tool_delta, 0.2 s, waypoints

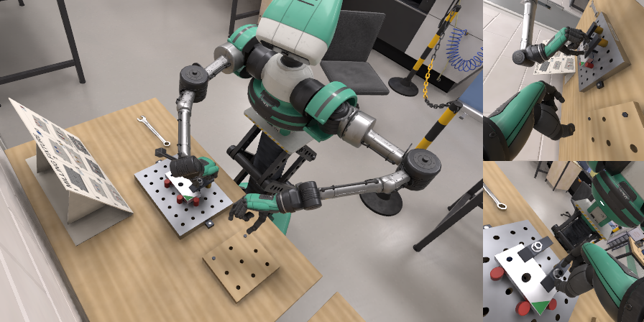R -14 877 664, 3 100 3, 49 -4 87, 16, tips 14 25 124, 15 69 125, 6 43 74, -10 41 66, -21 39 59. L 117 820 476, -42 82 -39, 86 22 -46, 32, tips 15 -14 124, 15 -79 125, 6 -44 74, -10 -40 66, -21 -39 60. Base. Camera 970, 11 75 65, 99 -14 0

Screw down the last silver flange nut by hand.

R502499500500502499499t500502500i500499500m500500500r500500499l501500500 L500499499500500500501t500499500i500500500m500500500r500500500l500500500 B500500500
